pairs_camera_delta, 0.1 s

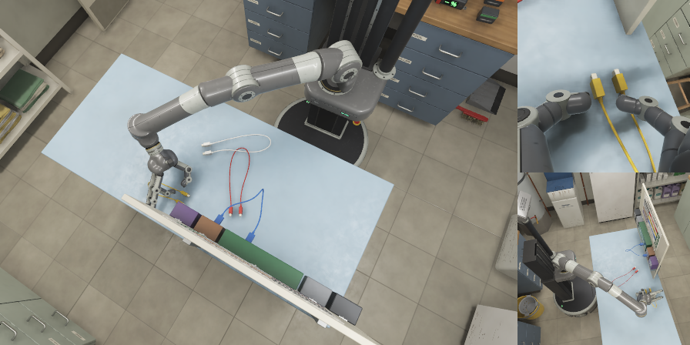R -318 67 1184, 37 82 43, -73 54 -42, 29, tips 0 -27 158, 30 124 157, 0 25 160, -30 124 157. Base. Camera 1162, -6 -31 -95

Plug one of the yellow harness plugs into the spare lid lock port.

position x=+5 y=+10 z=+14 rotation rx=-0.2 ry=+0.0 rz=-0.9 grip=+1 thumb thumb_x=+0 thumb_y=+0 thumb_z=+0 index index_x=+0 index_y=+0 index_z=+0 middle middle_x=+0 middle_y=+0 middle_z=+0 ring ring_x=+0 ring_y=+0 ring_z=+1 | base forward=+0 left=+0 turn_left=+0.0
